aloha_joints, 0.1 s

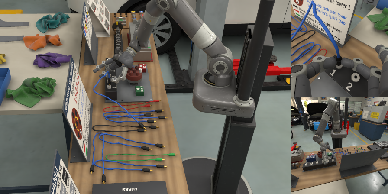R joints -1 38 -31 119 69 81 -77, 615 -20 116, 49 64 -60, 78 -63 -3, 9, tips 0 -19 158, 30 94 176, 0 14 161, -30 94 176. Torso joints 812. Base. Camera 198 1501 1171, 11 -79 -60, -99 -17 3
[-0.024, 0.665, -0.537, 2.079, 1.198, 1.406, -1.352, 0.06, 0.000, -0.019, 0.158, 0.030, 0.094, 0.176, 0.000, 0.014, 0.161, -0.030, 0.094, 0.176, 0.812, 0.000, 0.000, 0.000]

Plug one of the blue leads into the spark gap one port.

[-0.020, 0.676, -0.532, 2.078, 1.207, 1.407, -1.363, 0.00, 0.000, -0.012, 0.154, 0.030, 0.094, 0.176, 0.000, 0.000, 0.153, -0.030, 0.094, 0.176, 0.812, 0.000, 0.000, 0.000]
